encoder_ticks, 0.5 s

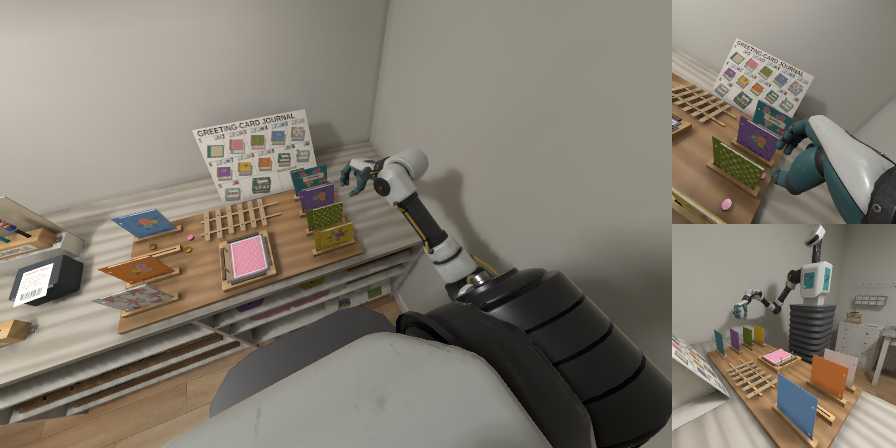R joints 5 33 120 40 -68 20, 486 -280 224, 17 31 -94, 98 3 19, 27, tips 15 26 124, 24 67 125, 6 67 125, -10 40 66, -21 39 59. Torso joints 441. Base. Head -25 55. Camera 56 -35 733, 52 -24 -82, -42 -91 0
2101,2425,3408,2503,1272,2280,27,15,26,124,24,67,125,6,67,125,-10,40,66,-21,39,59,441,0,0,2048,1763,2674

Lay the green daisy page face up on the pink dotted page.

1992,2431,3380,2484,1524,2444,27,15,26,124,24,67,125,6,67,125,-10,40,65,-21,39,60,441,0,0,2048,1763,2674
